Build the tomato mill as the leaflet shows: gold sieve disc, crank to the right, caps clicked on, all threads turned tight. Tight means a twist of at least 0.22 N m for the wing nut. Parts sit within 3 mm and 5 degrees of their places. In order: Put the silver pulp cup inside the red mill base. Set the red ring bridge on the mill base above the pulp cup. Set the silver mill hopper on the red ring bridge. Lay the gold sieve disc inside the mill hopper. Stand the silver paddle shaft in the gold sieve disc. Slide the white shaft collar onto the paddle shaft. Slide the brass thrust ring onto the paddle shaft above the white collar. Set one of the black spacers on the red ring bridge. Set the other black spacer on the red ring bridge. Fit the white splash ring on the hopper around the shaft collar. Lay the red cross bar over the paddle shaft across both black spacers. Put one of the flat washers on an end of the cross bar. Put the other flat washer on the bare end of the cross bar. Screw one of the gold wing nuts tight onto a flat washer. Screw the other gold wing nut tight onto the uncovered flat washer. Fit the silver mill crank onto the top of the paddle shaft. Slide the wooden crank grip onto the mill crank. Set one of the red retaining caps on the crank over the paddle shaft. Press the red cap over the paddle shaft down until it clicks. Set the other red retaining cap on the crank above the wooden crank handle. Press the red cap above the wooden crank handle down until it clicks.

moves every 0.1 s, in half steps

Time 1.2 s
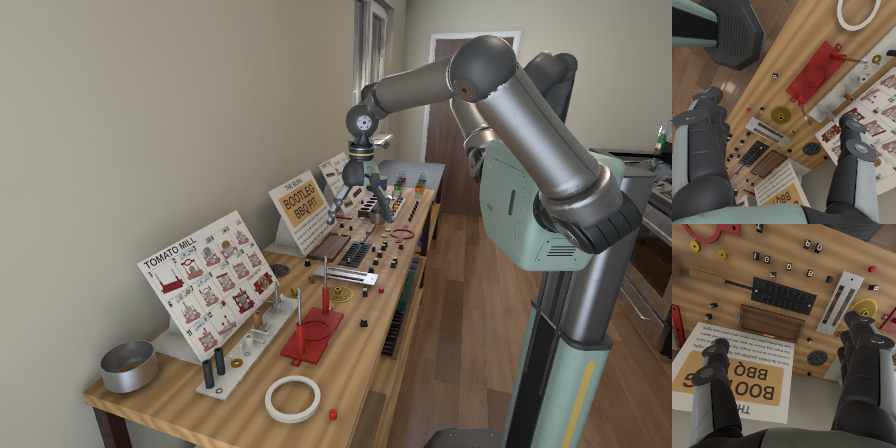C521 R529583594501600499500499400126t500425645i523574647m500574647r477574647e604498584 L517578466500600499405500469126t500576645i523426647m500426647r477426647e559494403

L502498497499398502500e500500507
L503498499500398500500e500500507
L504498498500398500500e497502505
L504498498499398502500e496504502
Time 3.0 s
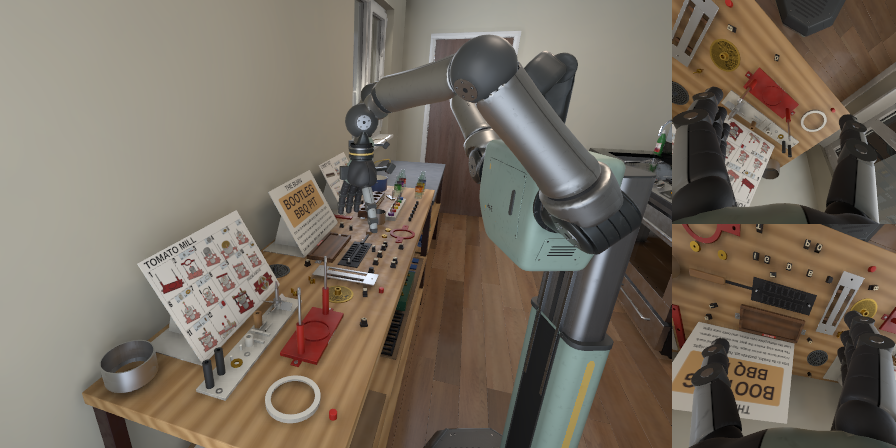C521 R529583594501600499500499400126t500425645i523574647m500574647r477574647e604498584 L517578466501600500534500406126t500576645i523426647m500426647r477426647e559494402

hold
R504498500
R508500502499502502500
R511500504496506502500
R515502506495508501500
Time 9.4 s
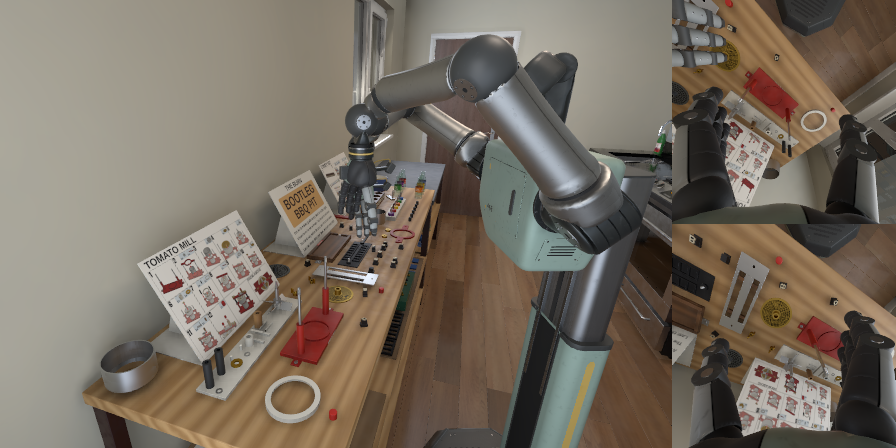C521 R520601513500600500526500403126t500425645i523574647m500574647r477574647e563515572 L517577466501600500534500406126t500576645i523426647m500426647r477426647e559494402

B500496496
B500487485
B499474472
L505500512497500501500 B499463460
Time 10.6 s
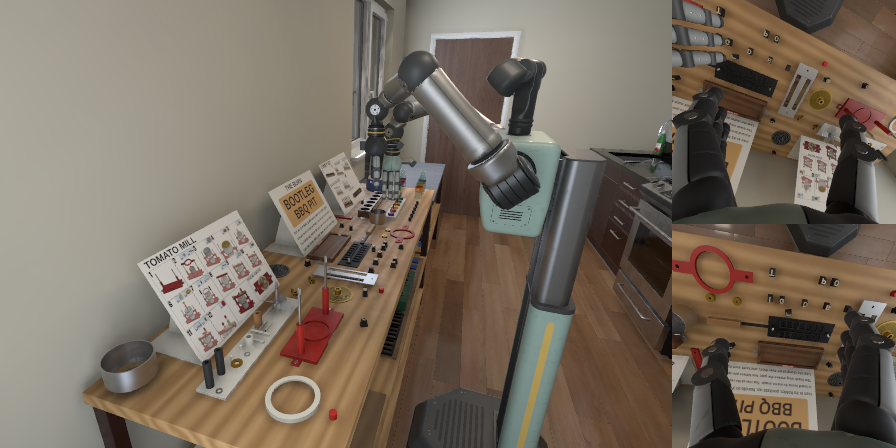C521 R560602607500600499486499401126t500425645i523574647m500574647r477574647e619515642 L539577565500600499495499400126t500576645i523426647m500426647r477426647e552493485

B499476473
B500488486
B502494493
B507489486
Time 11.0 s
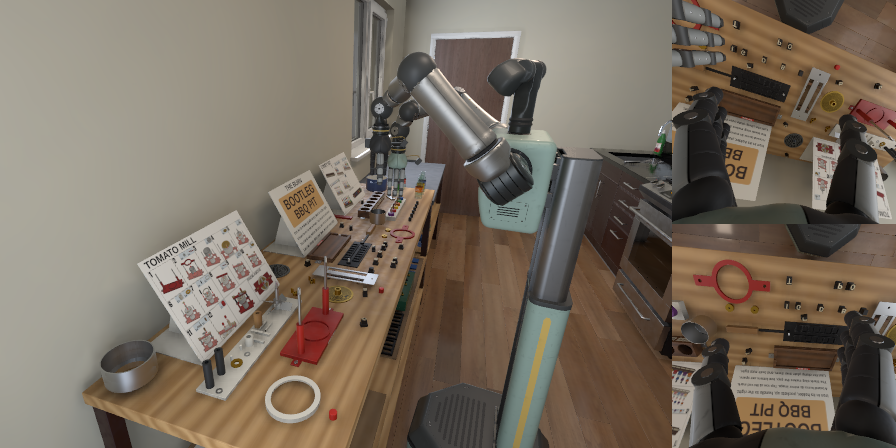C521 R565601614500600500482500402126t500425645i523574647m500574647r477574647e628515649 L542577573500600499491500400126t500576645i523426647m500426647r477426647e553494497

B512477471
B518464456
B522454446
B525448439
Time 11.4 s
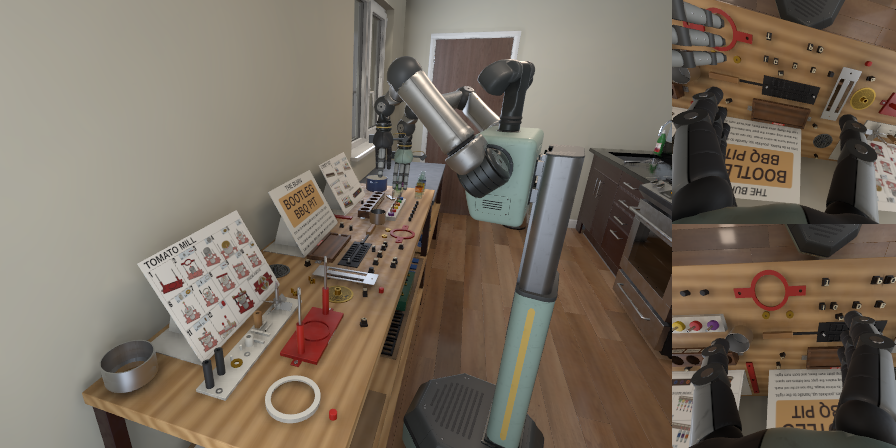C521 R580602645500600500468500405126t500425645i523574647m500574647r477574647e645515667 L551578607501600499477499403126t500576645i523426647m500426647r477426647e552494526

B526444434
B525445435
B524449438
B521455444
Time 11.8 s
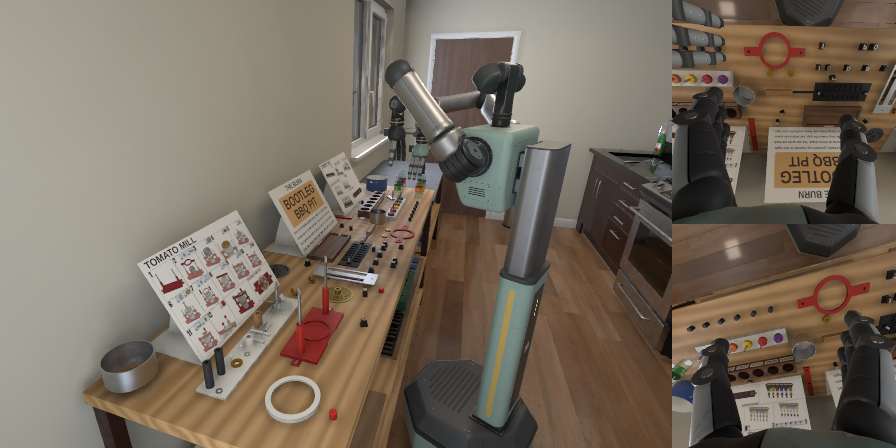C521 R607602682500600499450499413126t500425645i523574647m500574647r477574647e676515692 L572578651500600499458499409126t500576645i523426647m500426647r477426647e556493571

B518462453
B513472465
B508485480
hold
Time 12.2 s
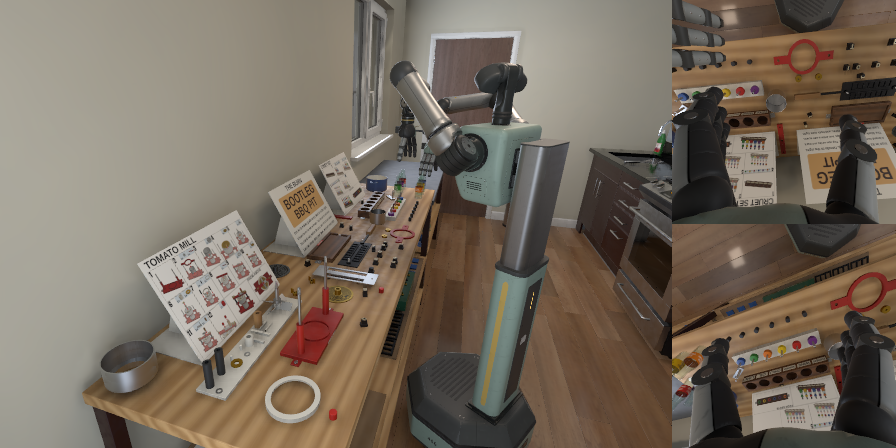C521 R623602698499600499442499418126t500425645i523574647m500574647r477574647e694515702 L585578670500600498450498413126t500576645i523426647m500426647r477426647e562493595

hold
hold
hold
hold
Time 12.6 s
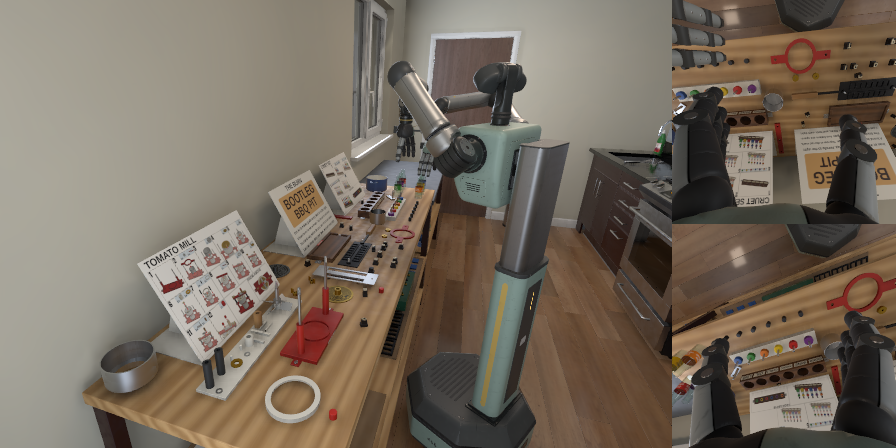C521 R621601695500600500443500418126t500425645i523574647m500574647r477574647e694515702 L583577667500600499450500413126t500576645i523426647m500426647r477426647e562494595

hold
hold
hold
hold
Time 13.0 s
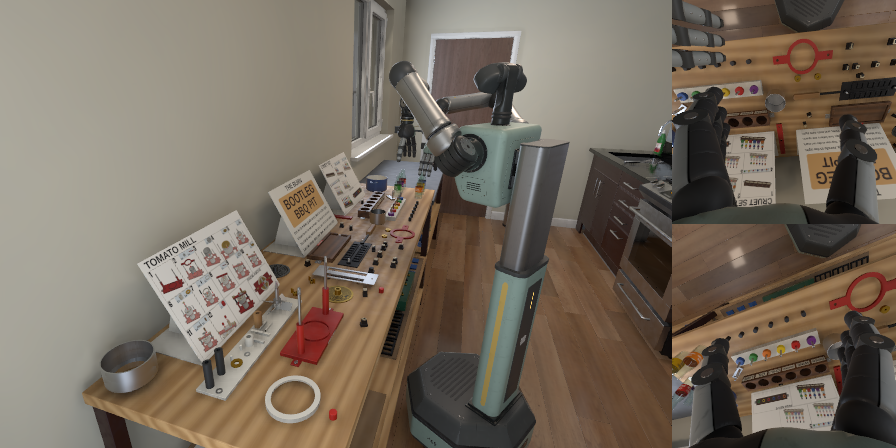C521 R622602697500600500442499418126t500425645i523574647m500574647r477574647e695515702 L584578669500600499450499413126t500576645i523426647m500426647r477426647e563494596

hold
L491518504500514500500t500497500i500503500m500503500r500503500
L482538515500526500500t500494500i500506500m500506500r500506500
R502500501 L475546520500532500500t500491500i500509500m500509500r500509500
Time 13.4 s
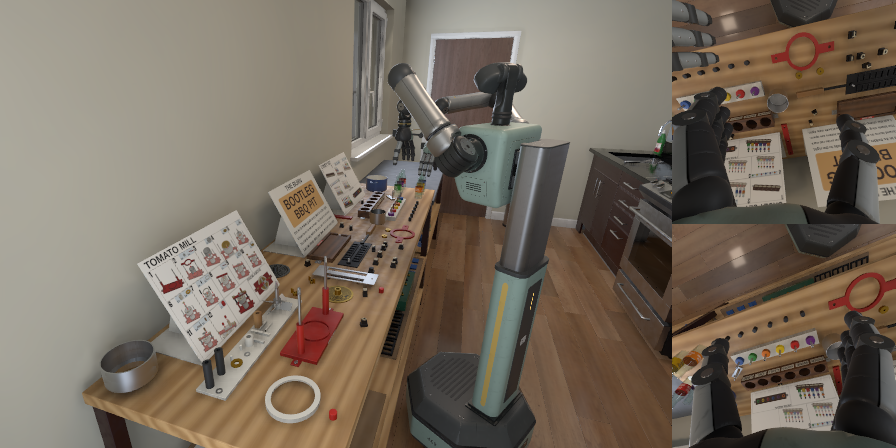C521 R622602696500600500443500418126t500425645i523574647m500574647r477574647e694515702 L581583671500600499440499420123t500571645i523431647m500431647r477431647e562495597

L471546518500534500500t500490500i500510500m500510500r500510500
L473548514501536498500t500490500i500509500m500509500r500509500
L473546514503536499500t500495502i500502501m500502501r500502501
L473546514502534501500t500505500i500499500m500499500r500499500
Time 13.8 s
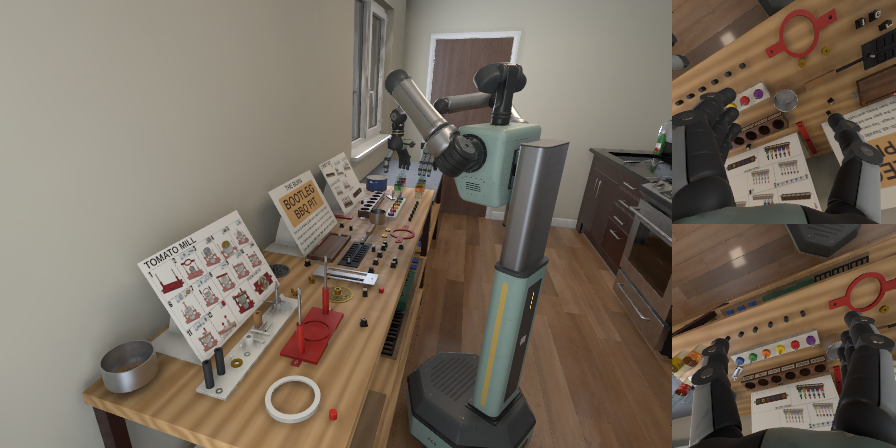C521 R622602696500600500443500418126t500425645i523574647m500574647r477574647e695515702 L575594675500600499420500440106t500563646i523439647m500439647r477439647e560500601

L474546517502534501500t500502499i500502499m500502499r500502499
L473546519503534499500t500498498i500503499m500503499r500503499e503520523
L472546516500534500500t500495499i500503500m500503500r500503500
L473548514500534500500t500494500i500503500m500503500r500503500
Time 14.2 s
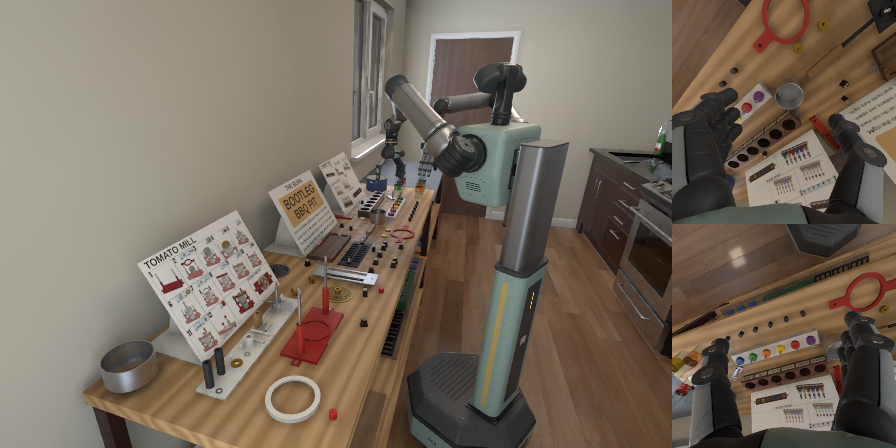C521 R622602696500600500443500418126t500425645i523574647m500574647r477574647e695515702 L569604680500600499407500462102t500562645i523442647m500442647r477442647e561504606

L475548515503534499500t500483502i500509501m500509501r500509501e487542527
L476548514503536499500t500499500i500499500m500499500r500499500e482548527
L477550512500536500500i500497500m500497500r500498500e483550525
L480552511500534500500e485554526
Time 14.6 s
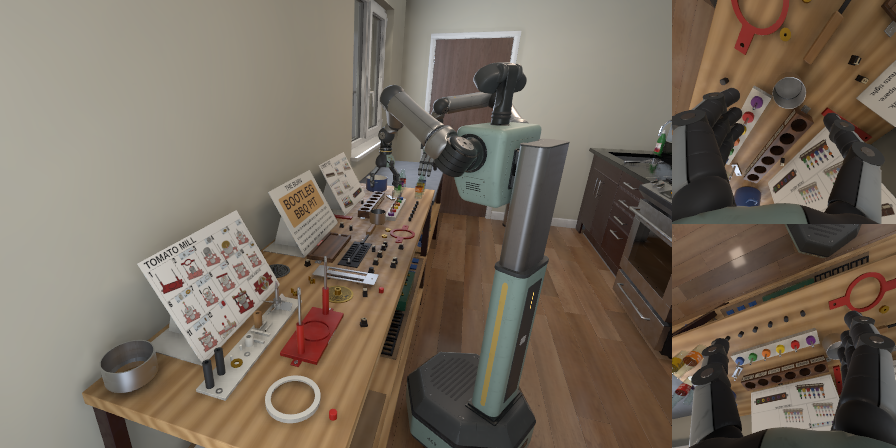C521 R622602696500600500443500418126t500425645i523574647m500574647r477574647e695515702 L564616684500600500401500488098t500558646i523443647m500443647r477443647e558513611

L482554511501534498500t500503499e487552523
L485554510502534501500r500499500e488552521
L487554506502534501500e489552519
L491556504500536500500e492554518
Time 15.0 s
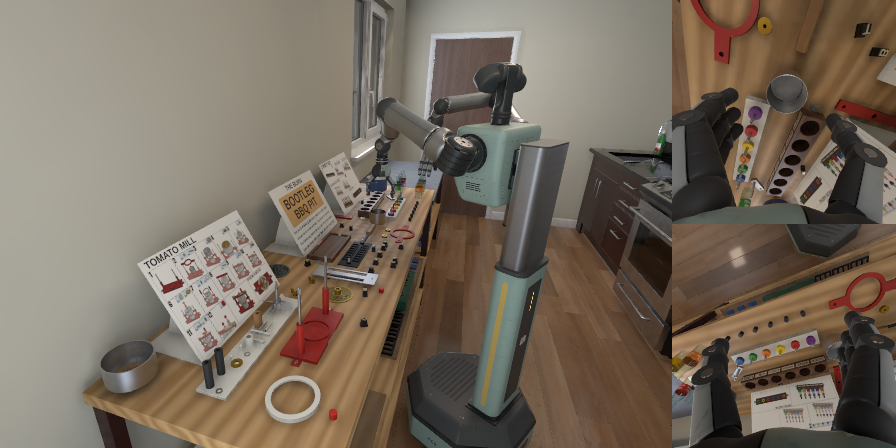C521 R622602696500600500443500418126t500425645i523574647m500574647r477574647e695515702 L560628686500600500401500515100t500559645i523442647m500442647r477442647e555524615

L492556502500534500500e493554517
L495558501501528498500e493556517
L496560500501522498500
L497554498502512501500
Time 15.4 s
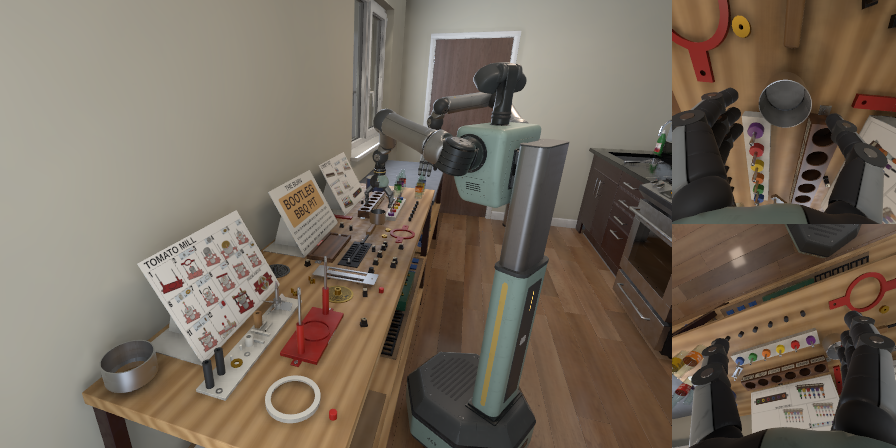C521 R622602696500600500443500418126t500425645i523574647m500574647r477574647e695515702 L559642687501600500406501534100t500559645i523442647m500442647r477442647e553535618

L499540497502504501500e497544510
L500520496
L499506495
hold
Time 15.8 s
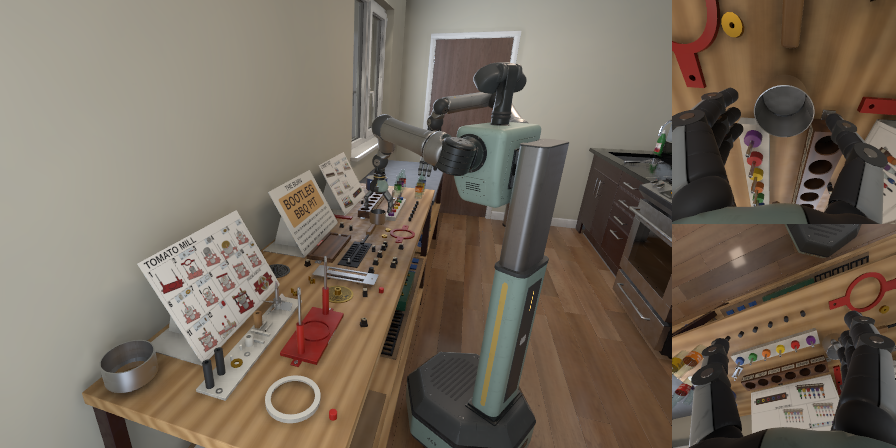C521 R622602696500600500443500418126t500425645i523574647m500574647r477574647e695515702 L559646687501600500406501534100t500559645i523442647m500442647r477442647e552540619

hold
hold
hold
L501498498
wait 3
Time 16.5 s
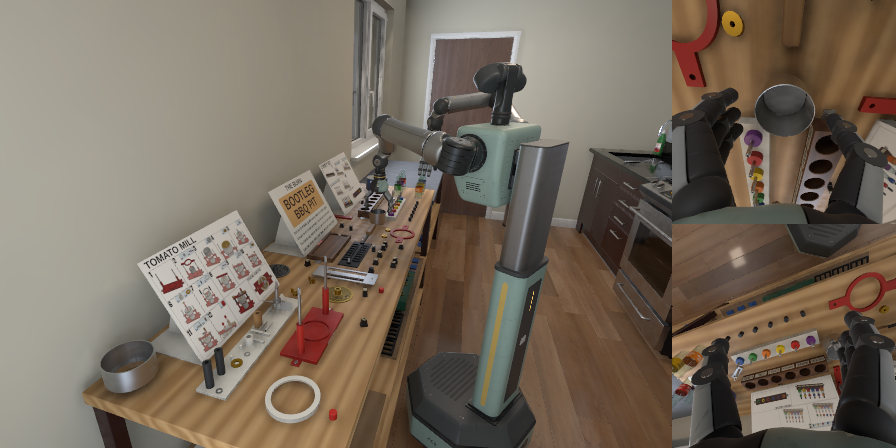C521 R622602696500600500443500418126t500425645i523574647m500574647r477574647e695515702 L559646688501600500406501534100t500559645i523442647m500442647r477442647e552540619

L501512503
L501528505502500501500
L502534504
L500526500
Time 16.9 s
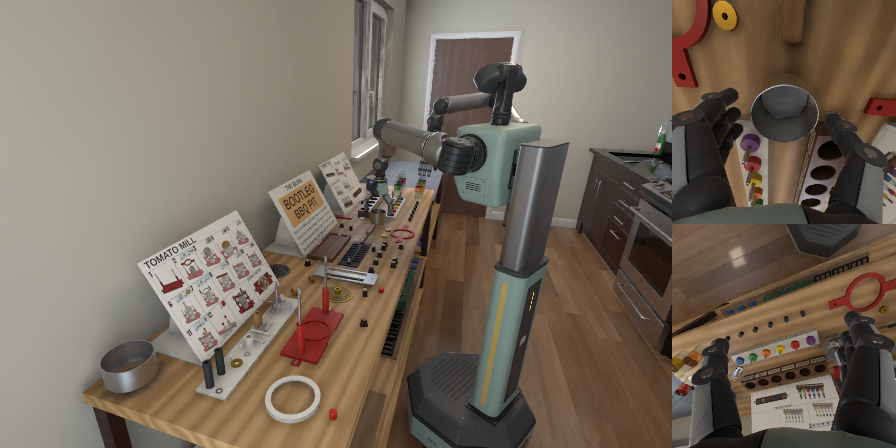C521 R622602696500600500443500418126t500425645i523574647m500574647r477574647e695515702 L560651689501600501406500534100t500559645i523442647m500442647r477442647e553544621

L500514496
hold
L500498496
hold
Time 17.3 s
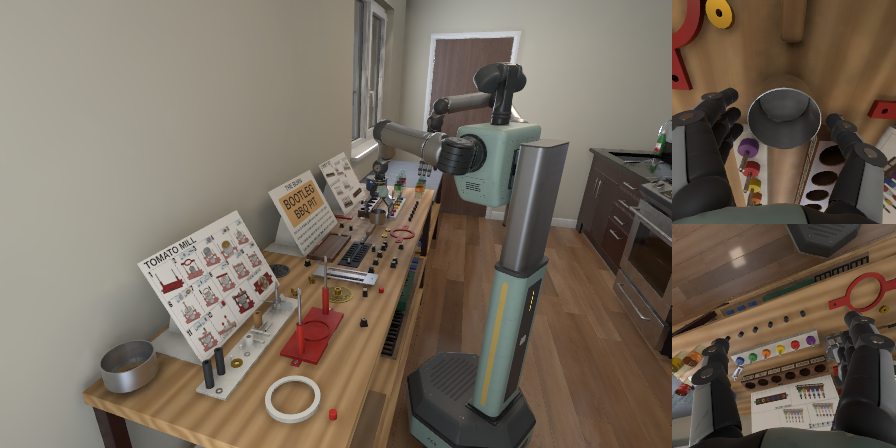C521 R622602696500600500443500418126t500425645i523574647m500574647r477574647e695515702 L560653689500600501406500534100t500559645i523442647m500442647r477442647e553545621

Lt500498500i500501500m500501500r500501500
Lt500494500i500504500m500504500r500504500
Lt500491500i500508500m500508500r500508500
Lt500489500i500510500m500510500r500510500
Li500511500m500511500r500511500
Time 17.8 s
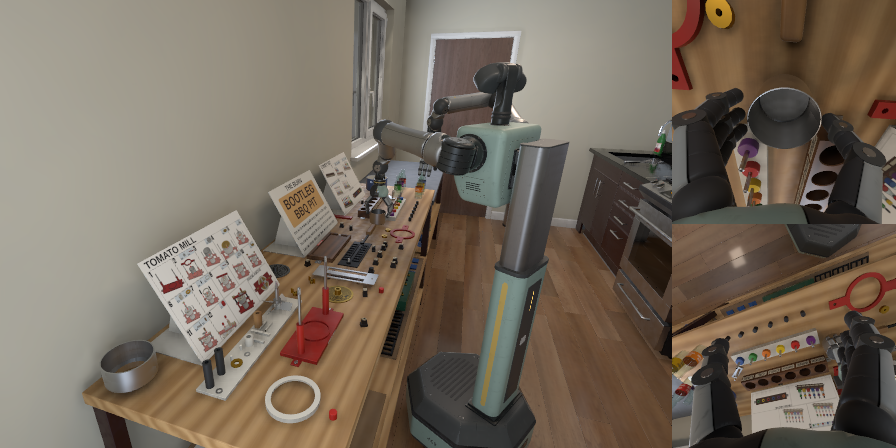C521 R622602696500600500443500418126t500425645i523574647m500574647r477574647e695515702 L560653689500600501406500534085t500552645i523449647m500449647r477449647e553546621

Lt500494500i500511500m500511500r500511500
Lt500498500i500511500m500511500r500510500
Lt500494501i500503500m500504500r500503500
Lt500480498i500507499m500510499r500507499
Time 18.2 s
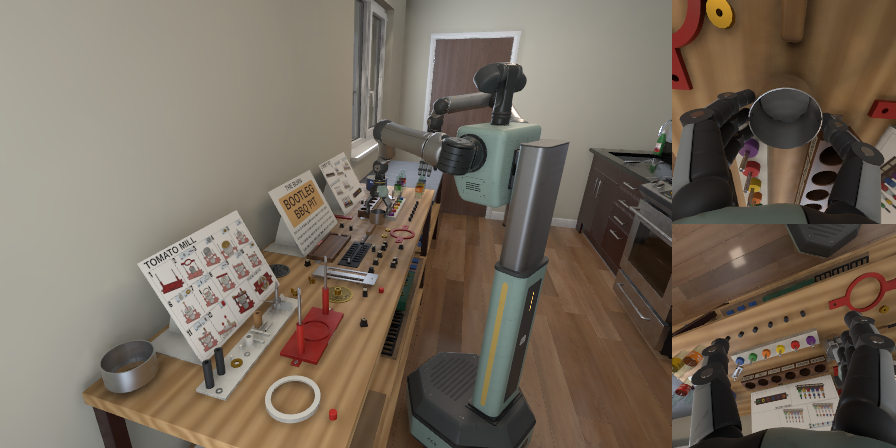C521 R622602696500600500443500418126t500425645i523574647m500574647r477574647e695515702 L560653689500600501406500534076t500549645i523460647m500455647r477460647e553545621

Lt500468495i500511498m500515498r500511498
Lm500517498
L499494497t500465492i500520497m500526496r500520497
L500486496
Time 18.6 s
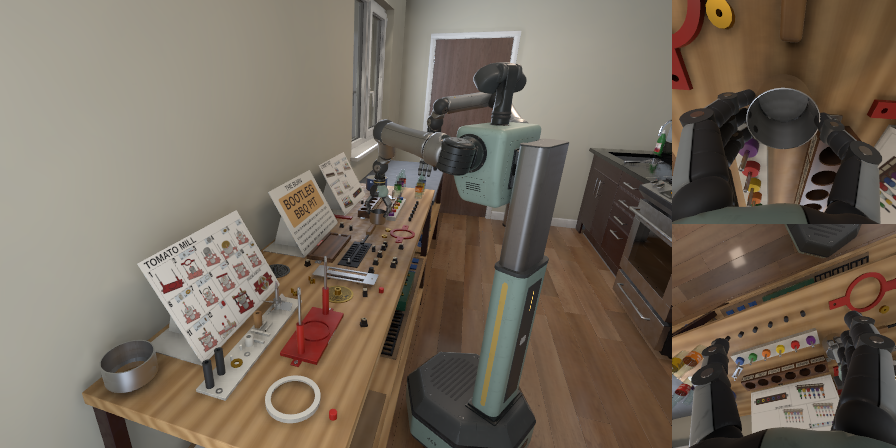C521 R622602696500600500443500418126t500425645i523574647m500574647r477574647e695515702 L560652689500600501406500534073t500545645i523461646m500455647r477461647e553545621

L500472496
L499460490
L491450467
L483444442
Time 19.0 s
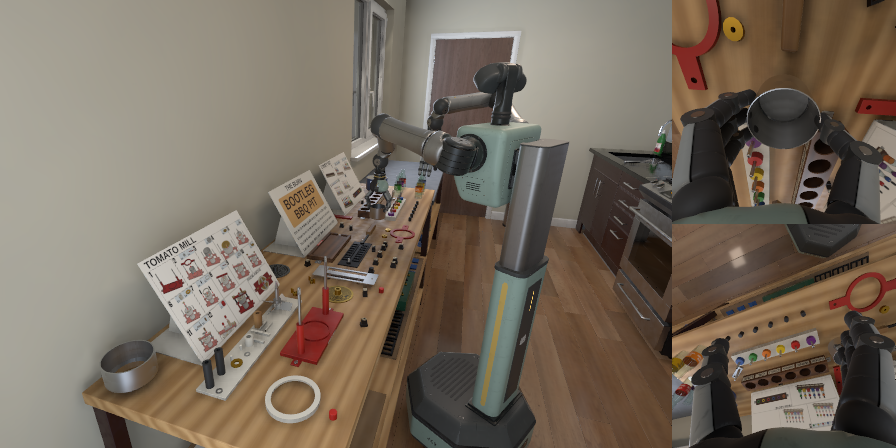C521 R622602697500600500443500418126t500425645i523574647m500574647r477574647e695515702 L558643685500600501406500534073t500545645i523461646m500455647r477462647e550539617

L479444425
L475444419
L476446417e459452435
L477446420
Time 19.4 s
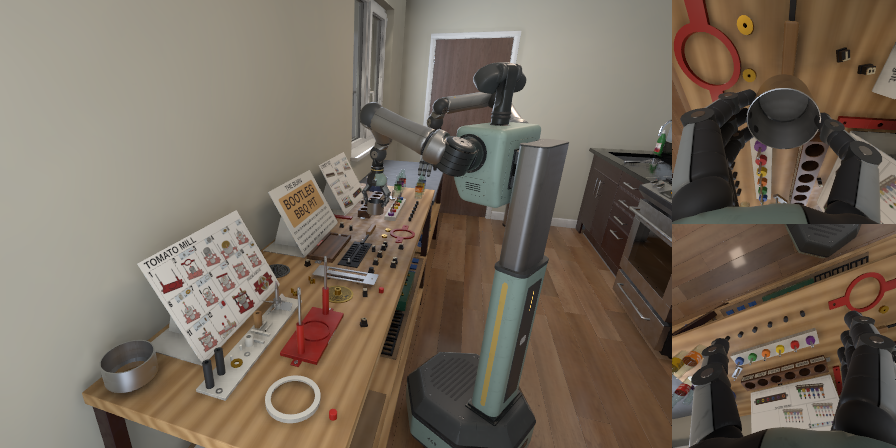C521 R621602696500600500443500418126t500425645i523574647m500574647r477574647e695515702 L553632667500600502406499535073t500545645i523461646m500455647r477462647e539528602

L480448423
L480450426
L486462441
L487472458
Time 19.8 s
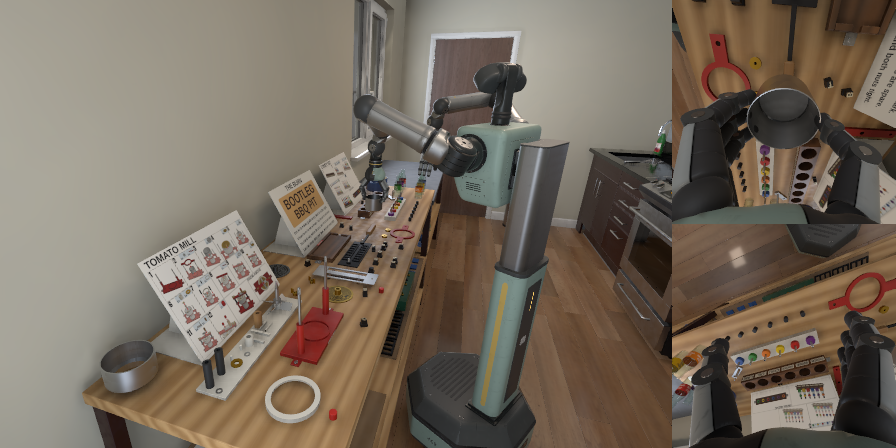C521 R622601696500600500443500418126t500425645i523574647m500574647r477574647e695515702 L549622653500600502406499535073t500545645i523461646m500455647r477462647e532521587

L494484478
L500494493
hold
hold
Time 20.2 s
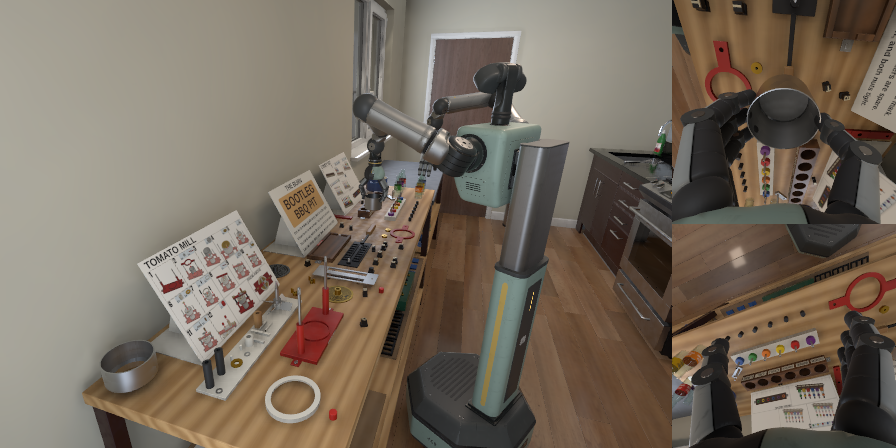C521 R622602696500600500443500418126t500425645i523574647m500574647r477574647e695515702 L548621652500600501406500535073t500545645i523461646m500455647r477462647e531520584

hold
hold
B499502501
B495510503
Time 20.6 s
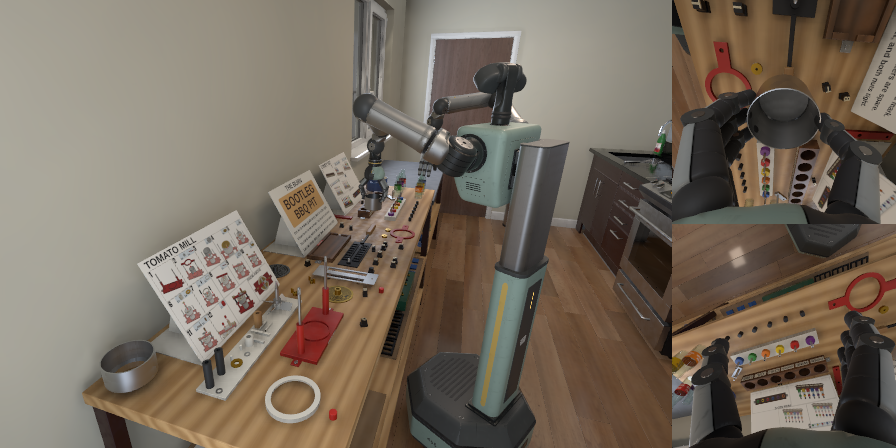C521 R621602696500600500443500418126t500425645i523574647m500574647r477574647e694515702 L548621651500600501406500534073t500545645i523461646m500455647r477462647e531520584

B489522507
B482534511
B477543514
B474550516
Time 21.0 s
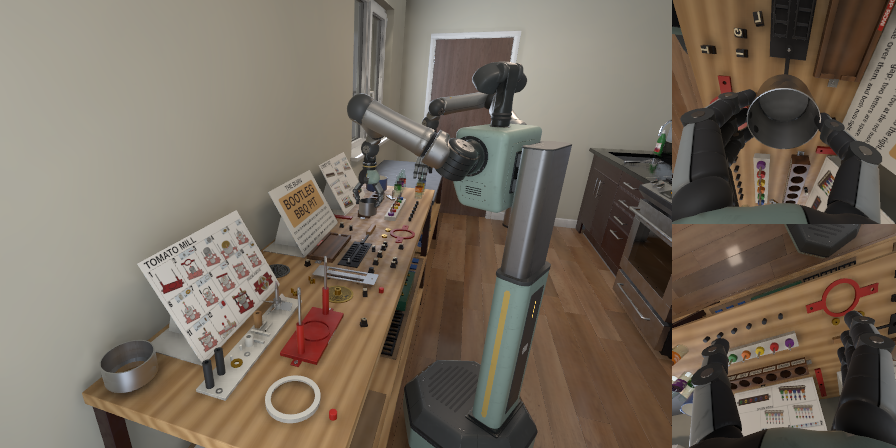C521 R610602678500600500446500416126t500425645i523574647m500574647r477574647e684515689 L538621630500600501405500531073t500545645i523461646m500455647r477462647e525520565

B472554518
B471554518
B471553518
B474549517
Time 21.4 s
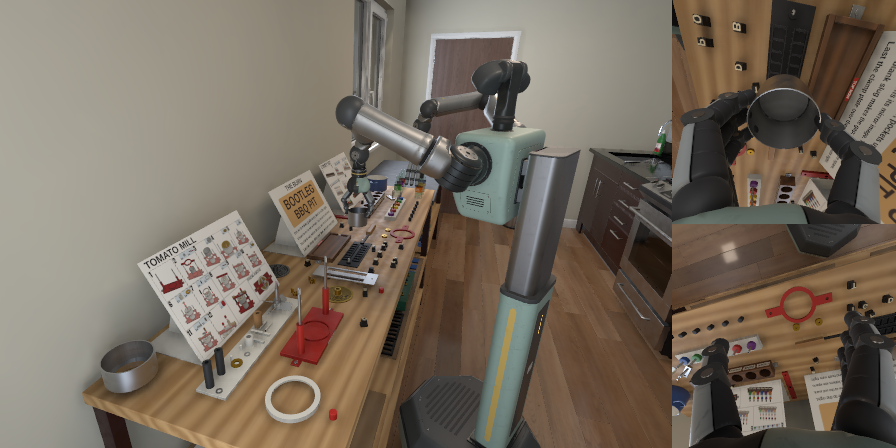C521 R594601649500600500450500413126t500425645i523574647m500574647r477574647e669515665 L525621598500600501403500526073t500545645i523461646m500455647r477462647e516520533

B477544515
B481537512
B486527509
B491516506
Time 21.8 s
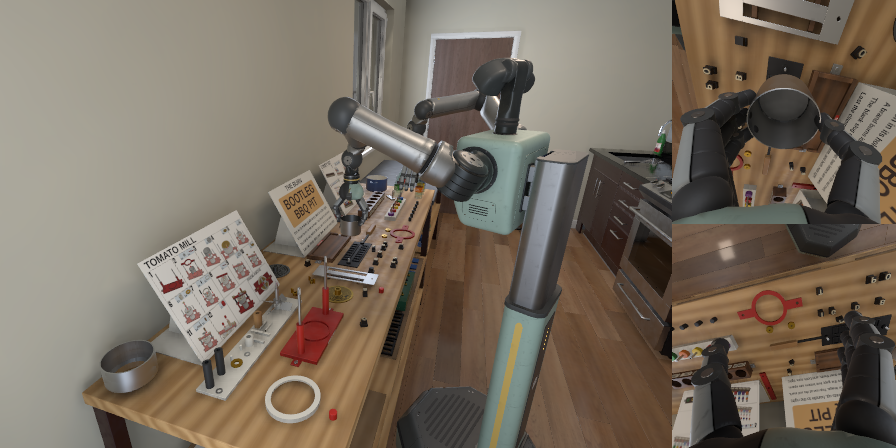C521 R585601631500600500454500411126t500425645i523574647m500574647r477574647e658515648 L518621577500600502403500522073t500545645i523461646m500455647r477462647e510520510

B496508503
B497508503
B495519505
B490532509
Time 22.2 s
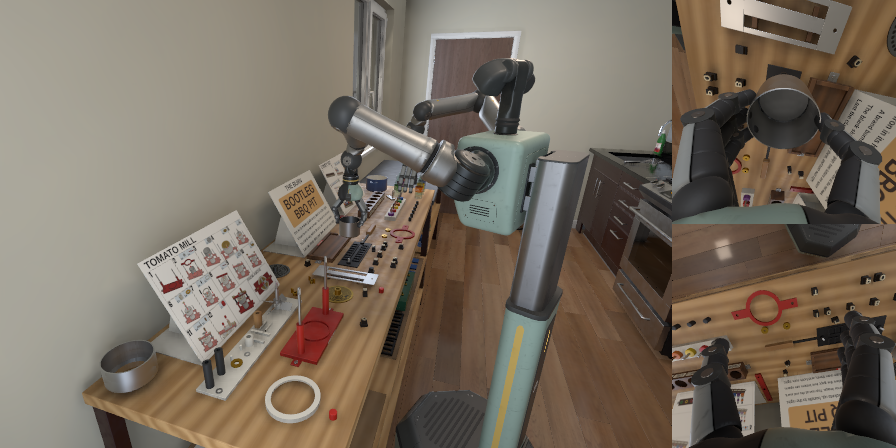C521 R583603628499600499454499411126t500425645i523574647m500574647r477574647e654515643 L516621574499600500402499521073t500545645i523461646m500455647r477462647e508520504

B486544513
B483552516
B482557518
B481559518
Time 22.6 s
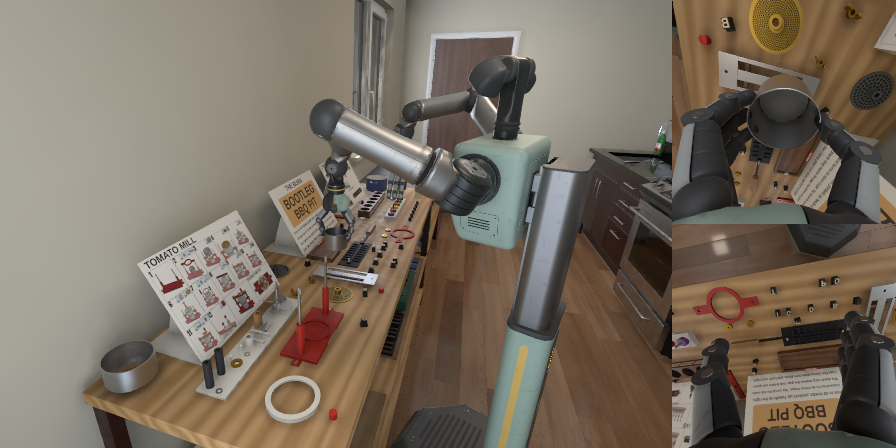C521 R565601599500600500459500409126t500425645i523574647m500574647r477574647e638515622 L502621541500600501401500516073t500545645i523461646m500455647r477462647e499520476

B481558518
B482554517
B483550516
B486543513
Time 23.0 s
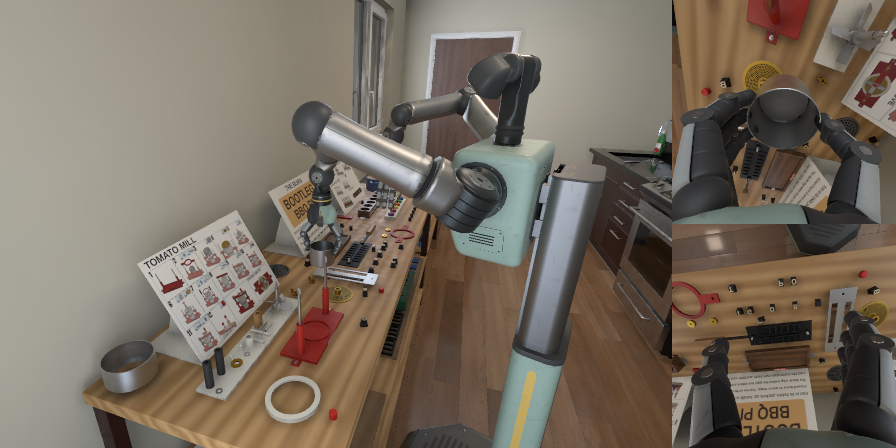C521 R552601573500600500464500407126t500425645i523574647m500574647r477574647e623515599 L491621513500600501401500511073t500545645i523461646m500455647r477462647e491520446

B490532510
B493522507
hold
hold
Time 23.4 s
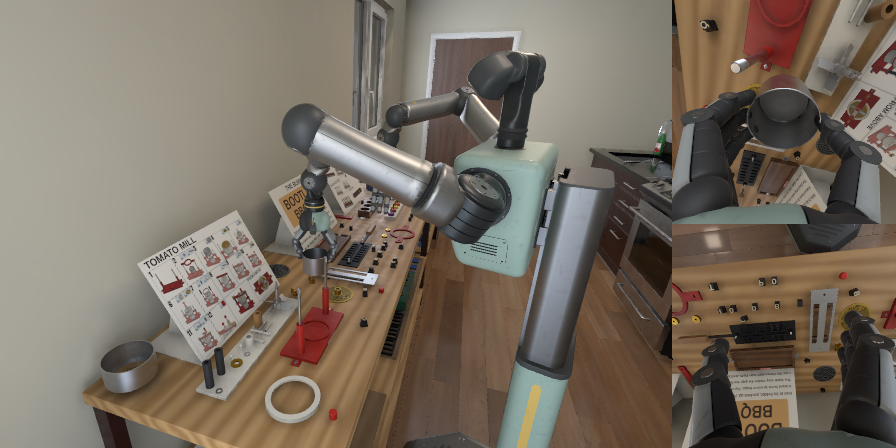C521 R547601564500600500465500406126t500425645i523574647m500574647r477574647e617515589 L487621502500600501400500509073t500545645i523461646m500455647r477462647e488520433

hold
hold
hold
hold
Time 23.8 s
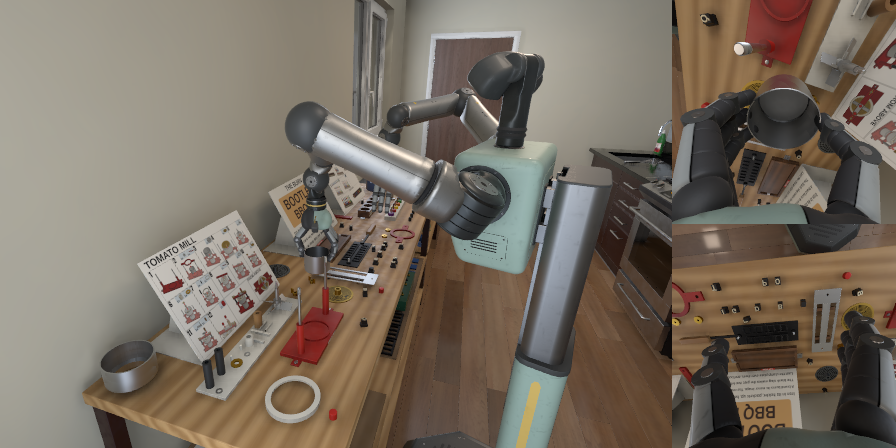C521 R548602565500600500465500406126t500425645i523574647m500574647r477574647e617515589 L488621504500600501400500510073t500545645i523461646m500455647r477462647e489520434

hold
hold
hold
hold
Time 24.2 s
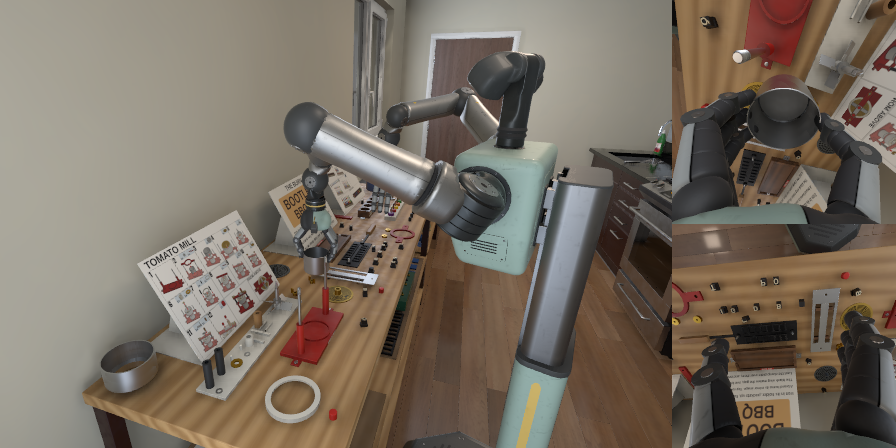C521 R548602565500600500465500406126t500425645i523574647m500574647r477574647e617515589 L488621503500600501400500510073t500545645i523461646m500455647r477462647e489520433

R509508512t500501500i500499500m500499500r500499500e505496499 L503476499
R514516524t500505500i500495500m500495500r500495500e514494499 L502454497
R517518531t500508500i500492500m500492500r500492500e516502505 L503440495
R518522533t500510500i500490500m500490500r500490500 L503436495
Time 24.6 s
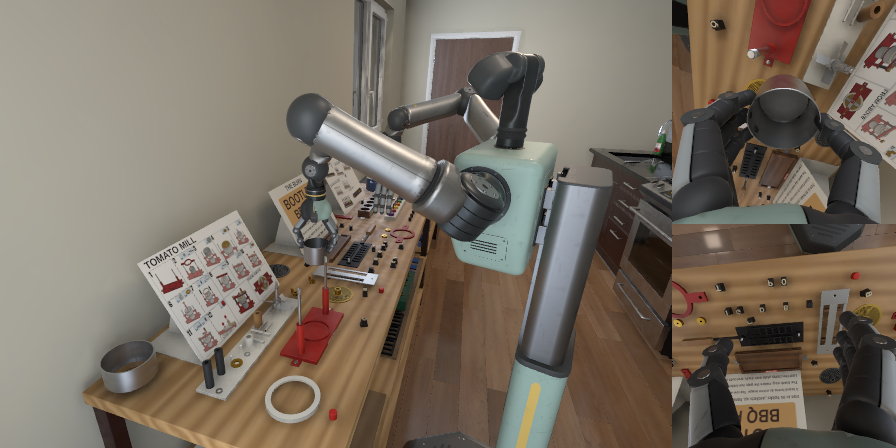C521 R550605571500600500465500406118t500431645i523567647m500567647r477567647e620514589 L488611503500600501400500510073t500545645i523461646m500455647r477462647e490516431

R521528540t500510500i500490500m500490500r500490500 L502430492
R521532547t500508500i500490500m500490500r500490500 L501428487
R523532548t500507499i500490499m500490499r500490499 L501434470
R524530546t500506499i500489499m500489499r500489499 L501444454e521462459
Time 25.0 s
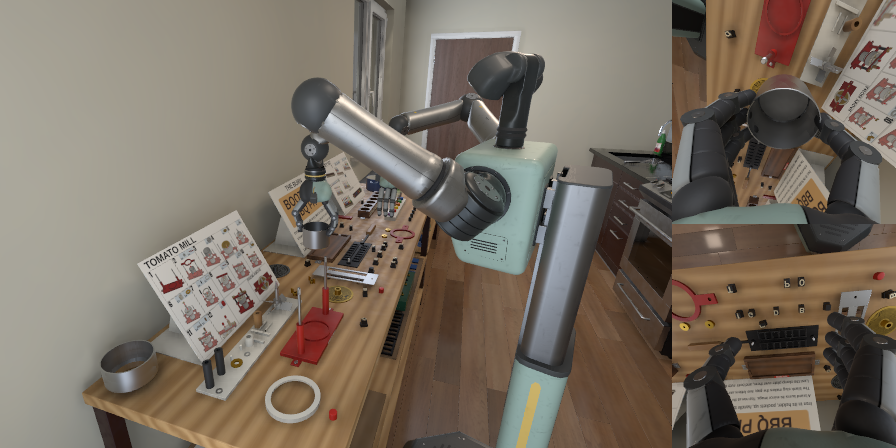C521 R555613581500600499465499406096t500441645i523554647m500554647r477554647e625520593 L488597499500600501400500510073t500545645i523461646m500455647r477462647e493509426

R524530546t500506500i500489500m500489500r500489500 L501460438e523462449
R522530545t500507499i500489500m500489500r500489500 L502476429e513480441
R522532545t500508499i500489500m500489500r500489500 L501494427498498499500e503500439
R521532547t500509500i500489500m500489500r500489500 L499506426e498510439
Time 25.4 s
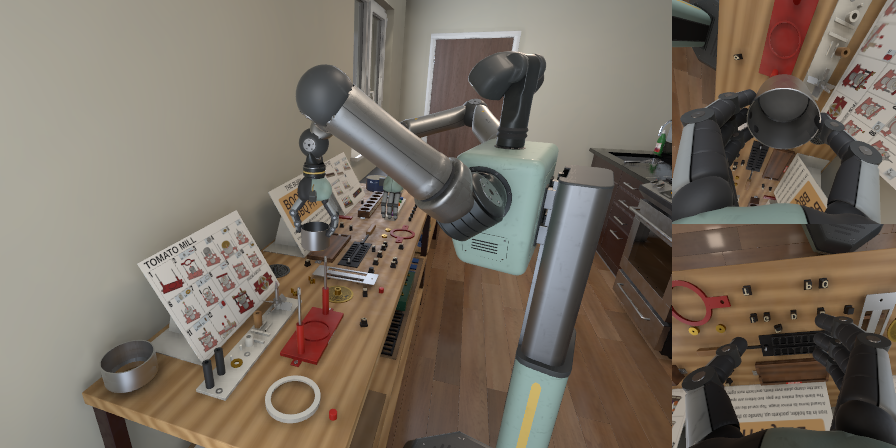C521 R560620592500600499465499406075t500448645i523541646m500541646r477541646e630525595 L488593484499600501400499509073t500545645i523461646m500455647r477462647e497504412

R523532548500498500500t500510500i500488500m500488500r500488500 L499516426e497516438
R523532548t500510500i500488500m500488500r500488500 L500526428e496522440
R524532546t500510500i500494500m500494500r500494500 L503542439e491528456
R524530546t500510500i500495500m500495500r500495500 L504556454e485536470
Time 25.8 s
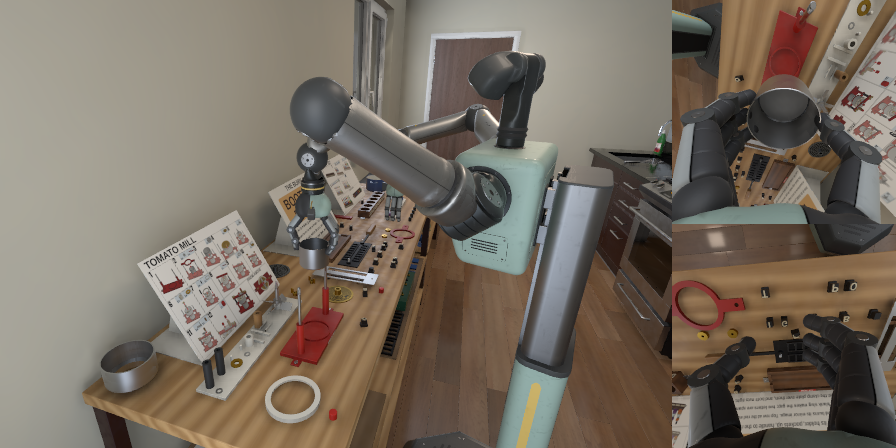C521 R565627603500600499466499406053t500459645i523530647m500530647r477530647e634529597 L487601470499600501400499509073t500545645i523461646m500455647r477462647e496509398

R523530548t500511500i500496500m500496500r500496500 L503564467e478544485
R522532550t500512500e507530508 L501570478
R520532549t500504500e507532508 L501572487
R523534548t500513496i500492498m500492498r500492498e505532507 L502574492
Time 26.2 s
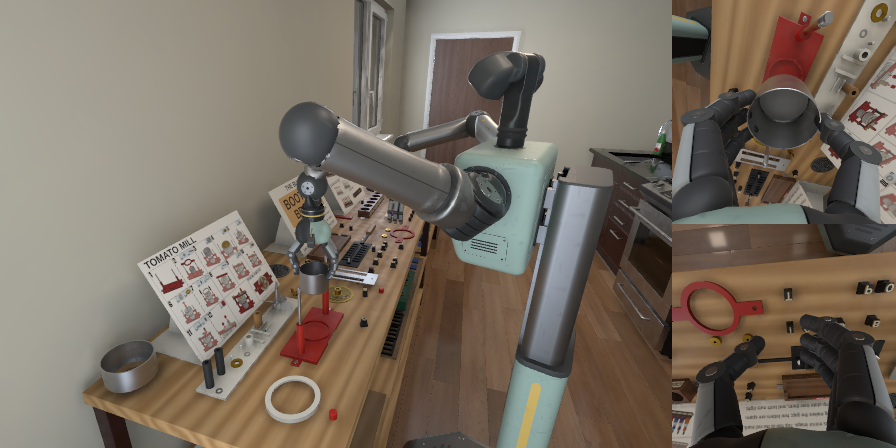C521 R569635614500600499466499406040t500469645i523526646m500526646r477526646e637535599 L487617466500600500400500509073t500545645i523461646m500455647r477462647e491518395

R523530548t500502500i500499500m500499500r500499500e505534507 L503572495499500502500
R526530547t500503500i500499500m500499500r500499500 L502574497e475548520
R526532547t500499501i500504501m500504501r500504501 L501572498e472564512
R521532547t500500501e495528504 L502568497500500500500e477558512
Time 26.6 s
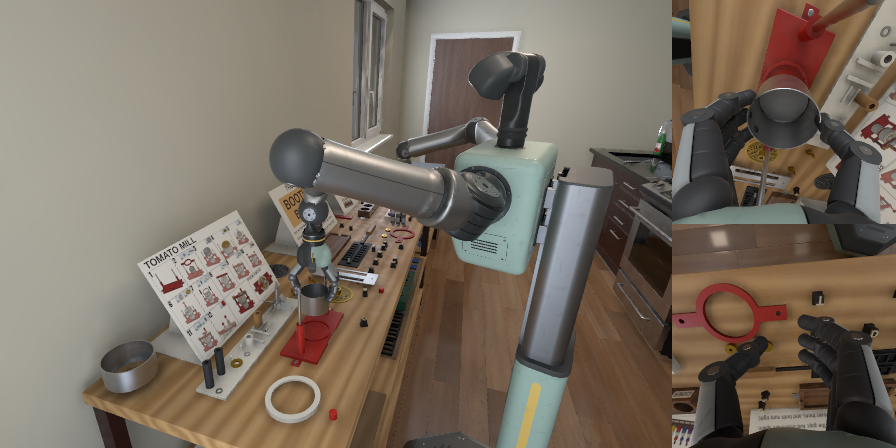C521 R574642625500600499466499406035t500472644i523525646m500525646r477525646e638541600 L487634465499600499400499509073t500545645i523461646m500455647r477462647e486529399

R521530547e493530505 L502560497
R524530546i500501500m500501500r500501500e489522503 L501552498e487540511
R522528545e489526503 L501540498e489540503
R522530545e486528504 L502532497e493532505
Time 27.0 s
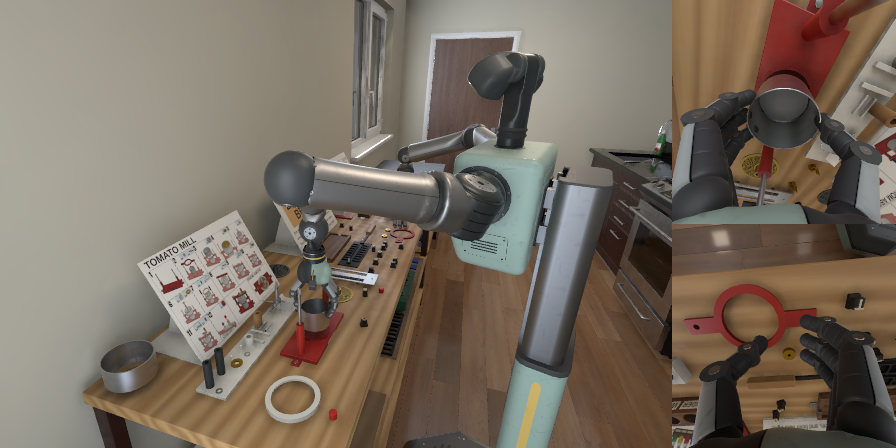C521 R579650636500600499466499406036t500472645i523526646m500526646r477526646e638547601 L487645465499600499400499508073t500545645i523461646m500455647r477462647e483538400

R522530543e485522503 L502516497
R520526542503498499500e478524501
R518522533e483526502
R514518524
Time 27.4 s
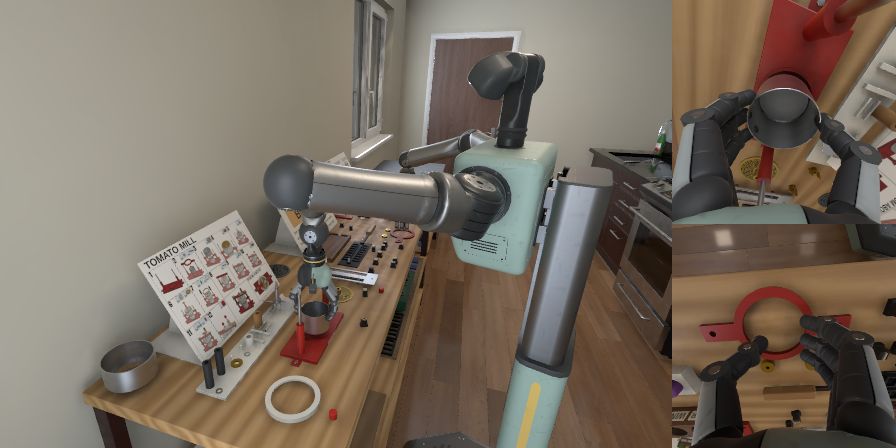C521 R583656645500600500467500406036t500472645i523526646m500526646r477526646e635552601 L487646465499600500400499508073t500545645i523461646m500455647r477462647e483540400

R511516520 L501498498
R510514515500500500500
R505508507
hold
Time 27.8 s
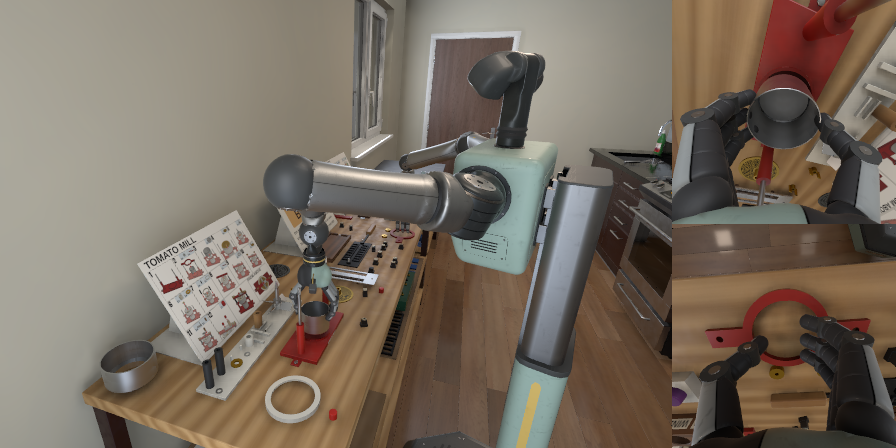C521 R584659648500600499467499406036t500472645i523526646m500526646r477526646e633554601 L487646465499600500400499509073t500545645i523461646m500455647r477462647e483540401

hold
hold
hold
R497508494 L498498496
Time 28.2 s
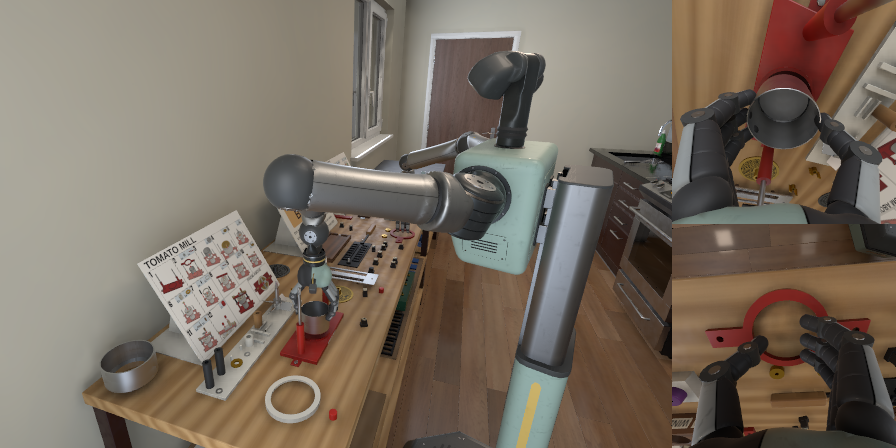C521 R584659648500600499467500406036t500472645i523526646m500526646r477526646e633554601 L487646465499600500400499509073t500545645i523461646m500455647r477462647e483540401

R493518492502502501500 L496500495
R494520494 L497506494
R498518496 L500508496
L501508498
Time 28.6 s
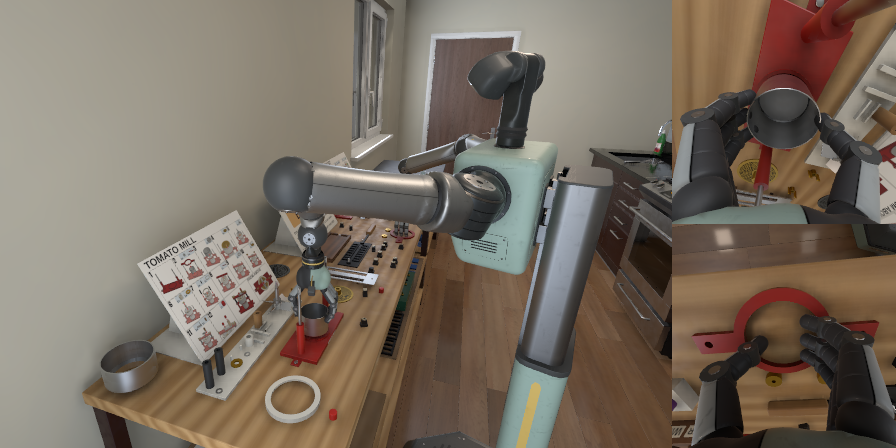C521 R583663647500600500466500406036t500472645i523526646m500526646r477526646e632556601 L486648465499600500400499509073t500545645i523461646m500455647r477462647e482540400

L501508498
R502498497 L501508498
L501508498e497516501
hold
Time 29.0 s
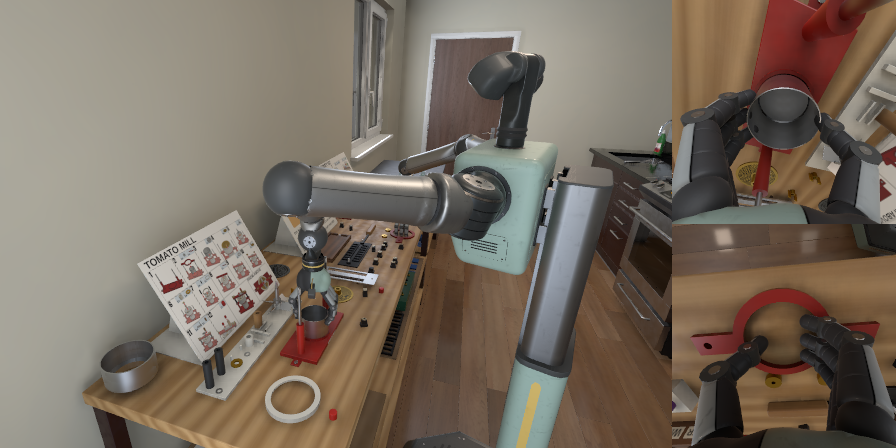C521 R583664647500600500466500406036t500472645i523526646m500526646r477526646e632557601 L486650465499600500400499508073t500545645i523461646m500455646r477462647e482542401

L500500496
hold
hold
Rt500488500i500510500m500510500r500510500
Rt500477500i500512500m500514500r500512500
